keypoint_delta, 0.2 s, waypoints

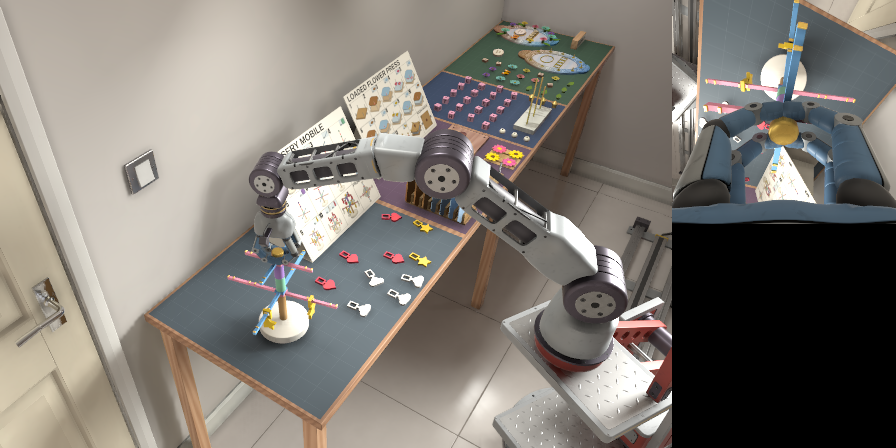R -139 1017 1074, 1 100 0, -98 1 19, 0, tips 19 -6 130, 18 4 131, -18 5 131, -18 -5 131. Base. Camera 2047, 0 64 76, 100 0 0

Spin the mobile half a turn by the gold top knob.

R499496497495500494500500506t499515488i500477480m500476480r500525480 B500500500
